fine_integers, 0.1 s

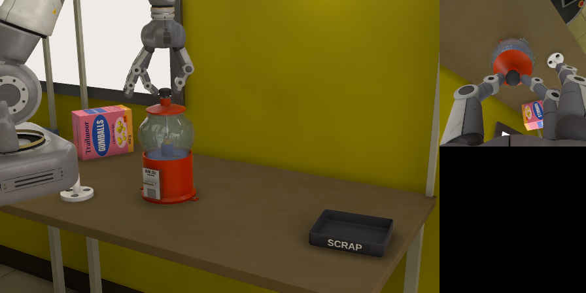R 534 199 298, 0 0 -100, -87 49 0, 32, tips 0 -28 176, 30 94 177, 0 27 178, -30 98 175. Camera -275 -1084 591, 58 76 -29, 79 -61 -1
53403,19932,29774,-15855,27120,30,3184,0,-2832,17562,3034,9449,17667,0,2682,17831,-3034,9846,17528

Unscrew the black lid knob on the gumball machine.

53410,19946,29761,-10129,29733,28,4114,0,-3275,17561,3034,11149,16767,0,3182,17731,-3034,11246,16727
